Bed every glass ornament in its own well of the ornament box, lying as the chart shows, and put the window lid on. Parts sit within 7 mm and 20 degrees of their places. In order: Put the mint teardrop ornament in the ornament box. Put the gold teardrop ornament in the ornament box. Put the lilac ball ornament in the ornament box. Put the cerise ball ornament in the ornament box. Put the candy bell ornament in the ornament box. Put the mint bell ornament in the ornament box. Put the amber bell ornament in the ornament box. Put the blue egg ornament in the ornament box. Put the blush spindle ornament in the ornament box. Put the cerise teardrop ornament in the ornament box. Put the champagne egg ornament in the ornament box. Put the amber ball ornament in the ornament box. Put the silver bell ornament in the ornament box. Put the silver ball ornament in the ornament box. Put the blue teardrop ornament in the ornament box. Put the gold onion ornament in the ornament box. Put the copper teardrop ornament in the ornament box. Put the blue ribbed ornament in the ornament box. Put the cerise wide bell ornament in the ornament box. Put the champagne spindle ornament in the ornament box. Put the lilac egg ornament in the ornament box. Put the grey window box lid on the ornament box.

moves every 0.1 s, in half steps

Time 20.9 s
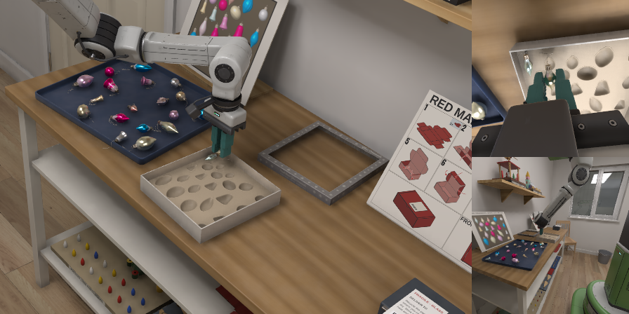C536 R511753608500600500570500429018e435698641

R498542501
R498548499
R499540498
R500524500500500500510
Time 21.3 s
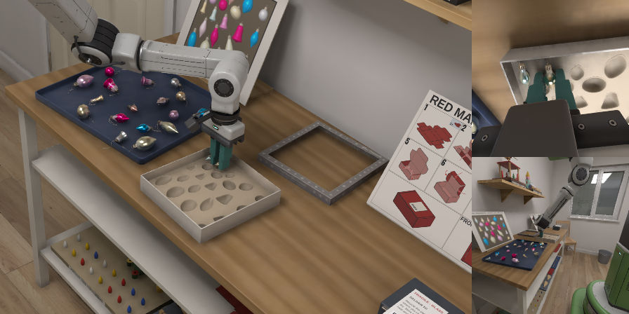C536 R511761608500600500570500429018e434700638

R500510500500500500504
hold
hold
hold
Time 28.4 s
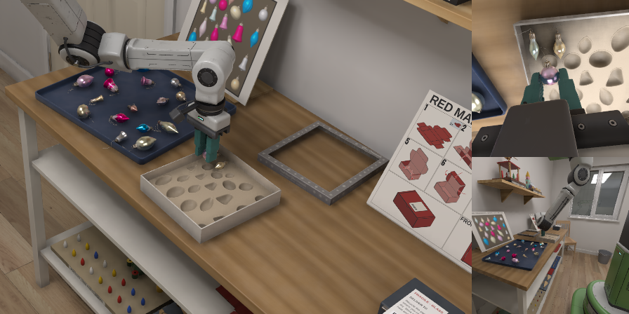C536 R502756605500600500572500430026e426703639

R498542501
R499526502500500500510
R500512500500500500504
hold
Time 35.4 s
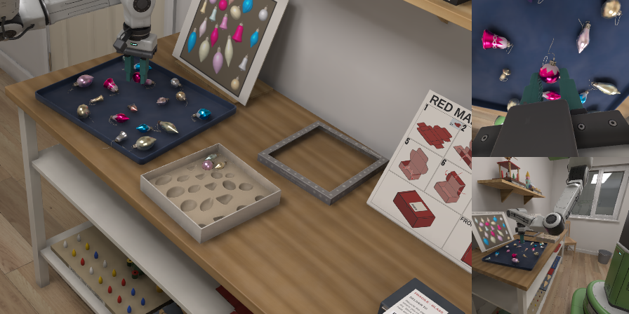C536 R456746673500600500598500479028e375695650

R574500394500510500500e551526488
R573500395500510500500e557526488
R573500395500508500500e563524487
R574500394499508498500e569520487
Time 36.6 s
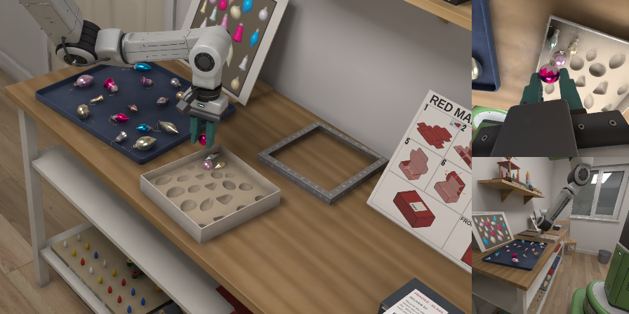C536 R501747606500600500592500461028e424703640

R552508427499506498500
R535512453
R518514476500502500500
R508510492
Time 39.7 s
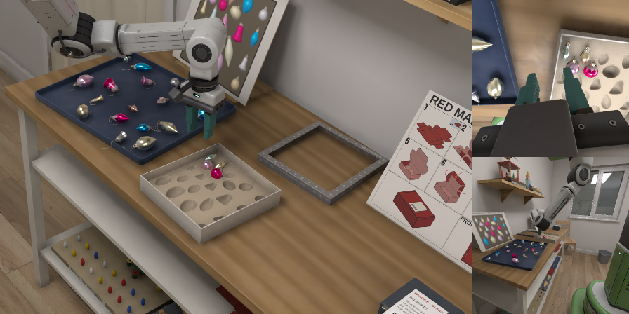C536 R496746620500600500583500445038e420700645

R442500614500528500500e423476551
R442500612501528502497e427472549
R444500611501526502500e430468546
R444500613500526500496e433464542
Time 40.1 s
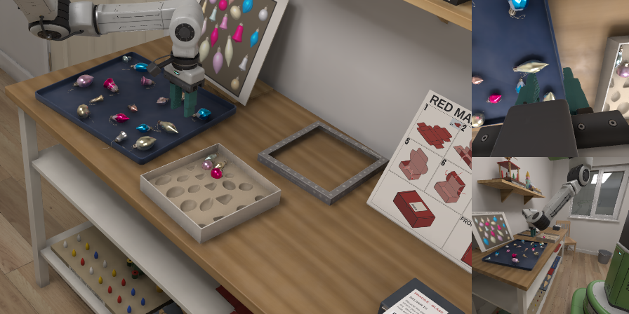C536 R485746644500600500571500429035e404695656

R442498614500528500500
R442498612500528500500
R444500611501526502500
R444500611501528502500
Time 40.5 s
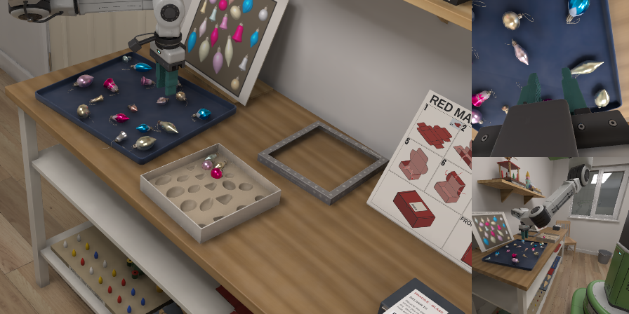C536 R473746668500600500555500417034e391687663

R444500611500528500500
R442500612500528500500e459460524
R444504611502526499500e467460524
R446510606502526499500
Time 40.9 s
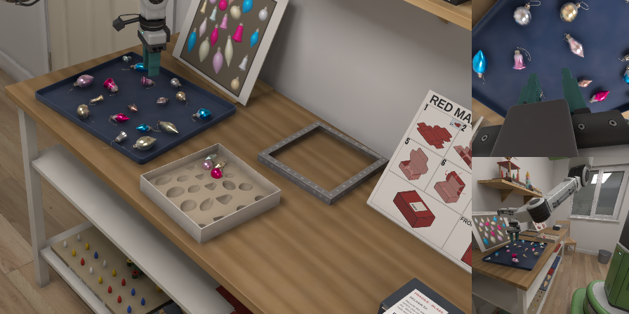C536 R461747692500600500538500407034e383679668

R457526585500522500500
R469540560500516500500
R486540531
R494530510
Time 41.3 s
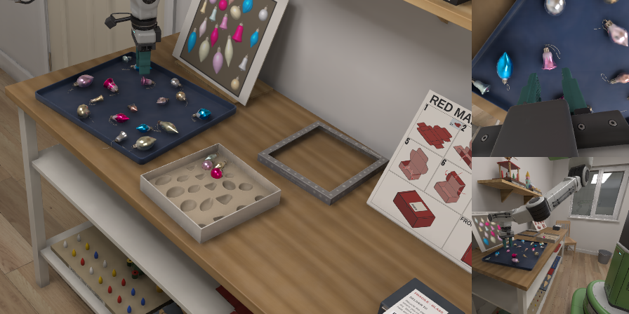C536 R455754703500600499529499404034e382678668

R500516500
hold
hold
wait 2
R498510501
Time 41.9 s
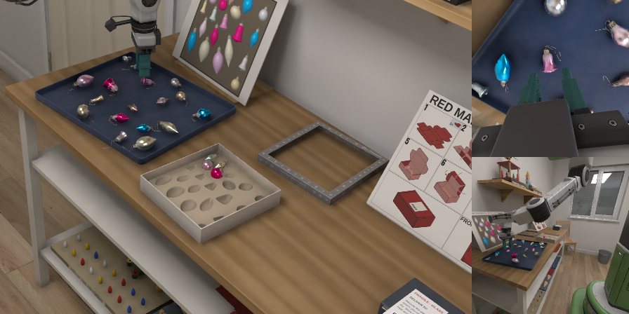C536 R455756703500600500529500404034e382679668

R499522502
R500532500500502500500
R500532500500502500497
R500526500
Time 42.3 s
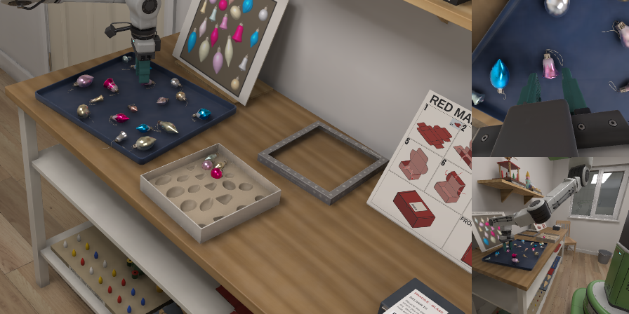C536 R455761703500600500528500404034e384681667

R500518500500500500496
hold
hold
R500500500500500500497
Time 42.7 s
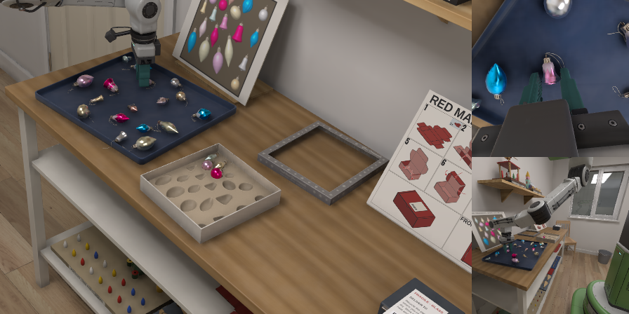C536 R455764703500600500528500404030e385682666

hold
R500500500500500500497
hold
hold
R500500500500500500496
R500500500500500500508
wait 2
R500468500e488484510
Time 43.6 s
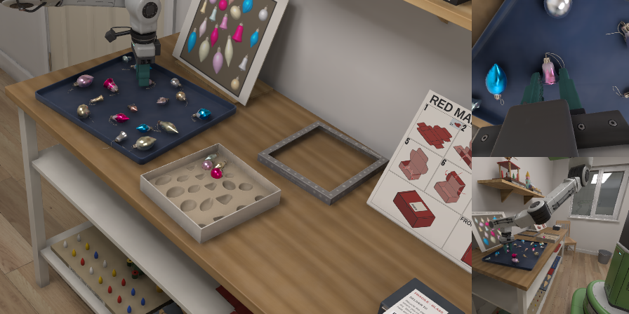C536 R455764703500600500528500404026e385682666

R501438498e479474514
R506424484500498500500e479474514
R515434463500494500500e486484508
R531452431500488500500
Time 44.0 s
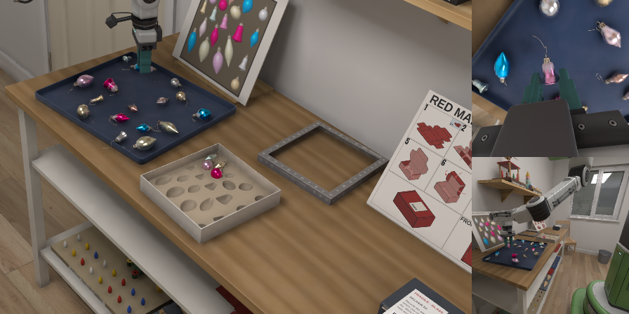C536 R457750700500600500530500405026e381677669

R545472400500484500500
R552488382500482500500
R552496380498482501500
R554500379498482501500e538532481
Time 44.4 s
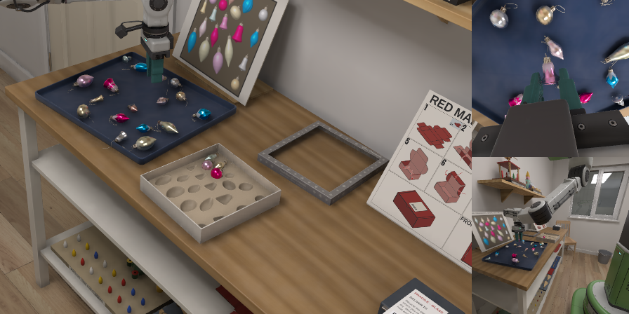C536 R466747677500600500542500409026e384683665

R554500379500482500500e547532481
R554500379500482500500e552536477
R552500380498482501500e557540472
R552500380498482501500e563538466
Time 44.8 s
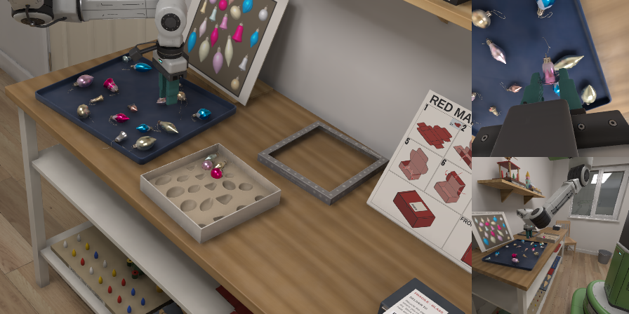C536 R478747651500600500553500415026e395690660

R554500379500482500500e568538462
R554500379500482500500e571536457
R552500380499482498500e574534452
R552500380499480498500e575530448
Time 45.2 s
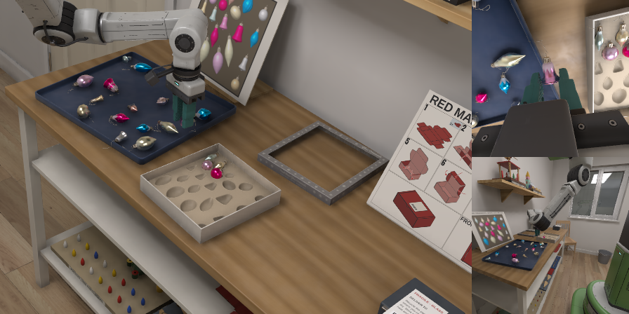C536 R488747626500600500564500423026e410698651

R554500379500480500500
R554500381500482500500
R551500384499482498500
R544504396499484498500
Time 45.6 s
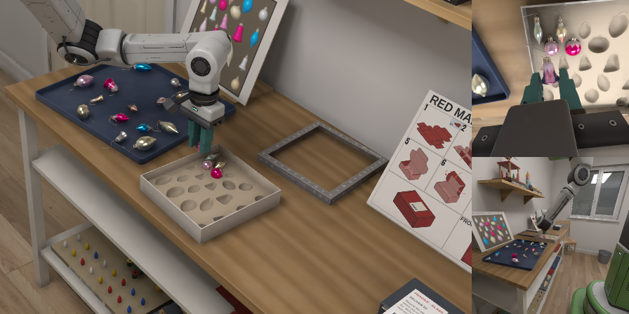C536 R499747601500600500574500433026e427703639

R536508413499488498500e559502457
R526512443499492498500
R514514469
R507510488500498500500
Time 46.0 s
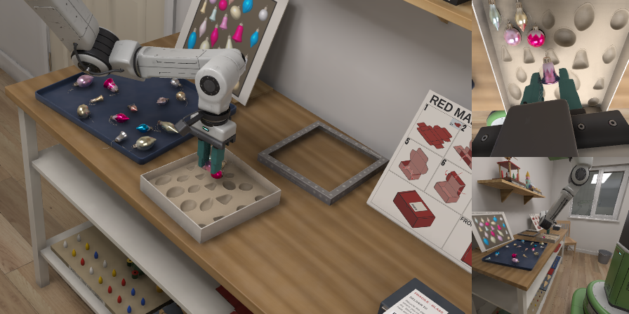C536 R505749588500600500578500438026e435703632

hold
hold
hold
hold
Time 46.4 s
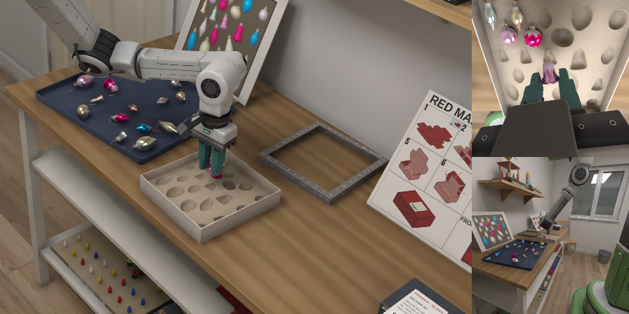C536 R505750587500600500579500438026e436703631

R501514502
R501530504
R499546502
R498552501
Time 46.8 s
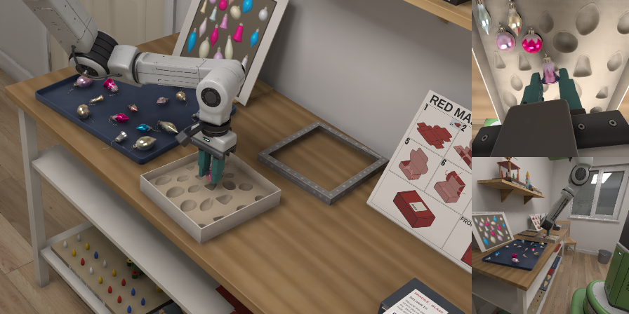C536 R505757587500600500579500438026e434704630

R499542498
R500526500500500500510
R500512500500500500504
hold
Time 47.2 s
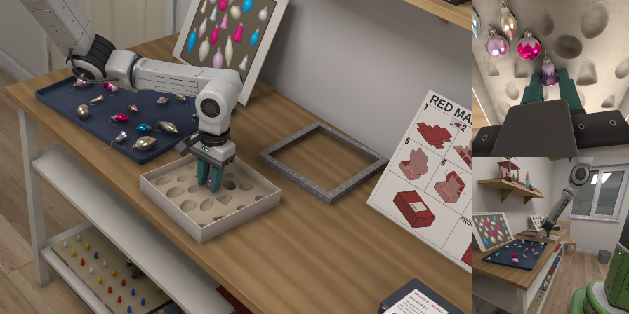C536 R505762587500600500579500438027e433706628

hold
hold
hold
hold
hold
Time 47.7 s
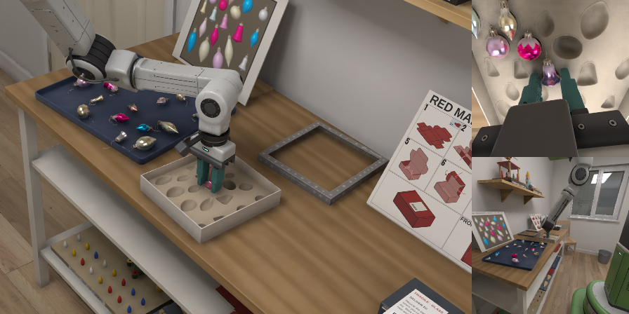C536 R505762588500600500579500438030e433706629

R500460500e508490512
R499426502e512484522
R489424522e499488527
R477444546500498500497e478494531
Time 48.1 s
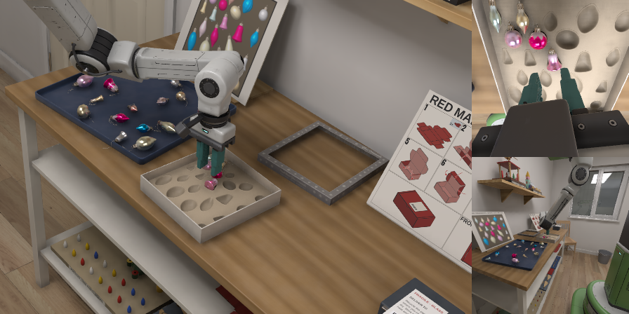C536 R504750590500600500579500438030e434704632

R464466579e449500539
R453482600500498500500e429500543
R448494612501496502496e419498545
R447498616e419492543
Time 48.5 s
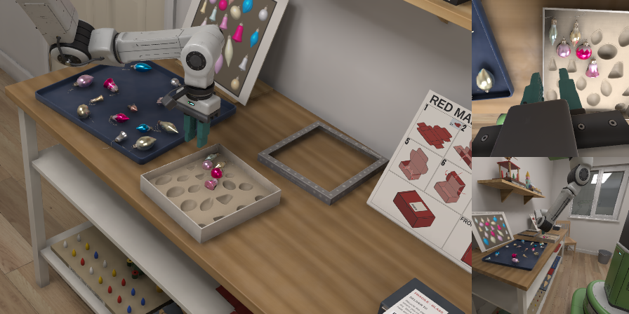C536 R494746611500600500580500440026e420703641

R445500617501498502500e420488541
R445500615500496500500e422484540
R445500615
R447500614501498502500
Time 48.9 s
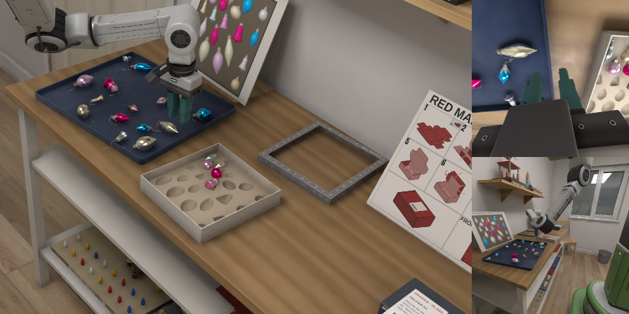C536 R483746636501600500581499442026e403700649

R447500614501498502500
R447500614500496500500
R447498614500496500500e443470526
R447498614
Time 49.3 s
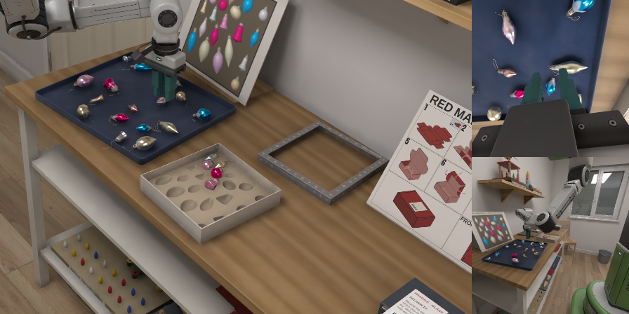C536 R472746660500600500582500443026e390695655

R447500616501496502500
R447500614
R447498614500496500500
R447498614e471468523
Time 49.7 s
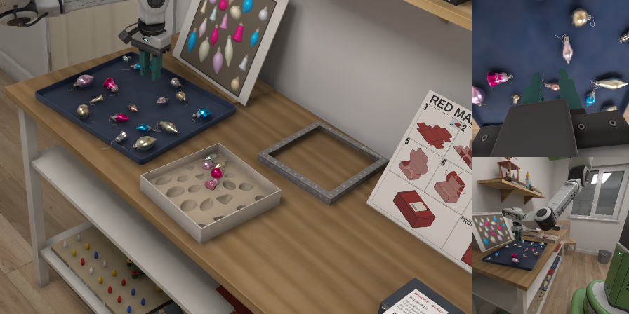C536 R461746684500600499584500445026e383689659

R447500614502498499500e478466525
R447500614502496499500e486466525
R447500614e492468525
R447500614500498500500e502466529
